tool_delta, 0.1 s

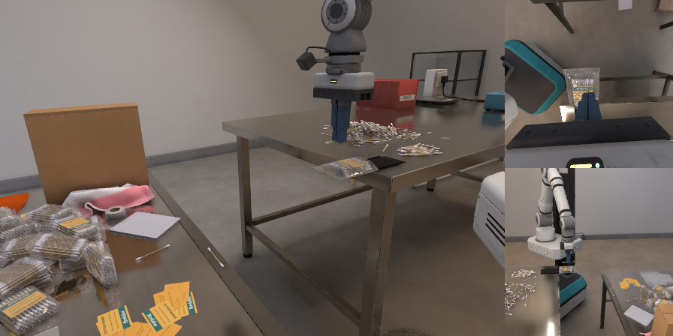R 170 143 619, 0 100 0, -54 0 84, 1. Camera 838, -1 31 95, 100 4 0

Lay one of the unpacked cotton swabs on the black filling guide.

R447487498500500502499
